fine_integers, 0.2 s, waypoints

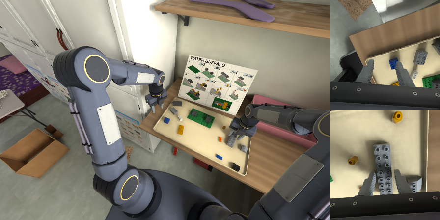R 508 -219 862, 0 0 -100, -22 -97 0, 40. L 465 243 951, 0 0 -100, 86 -52 0, 47. Base. Camera 45 28 1519, 58 23 -78, 37 -93 0
50781,-21919,86216,-31201,3519,43,4048,46511,24316,95068,-27316,-15437,34,4674,0,0,0

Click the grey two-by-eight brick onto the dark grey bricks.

50756,-21921,85355,-31163,3521,-55,3897,46496,24317,95068,-27319,-15439,36,4674,12,-1,4
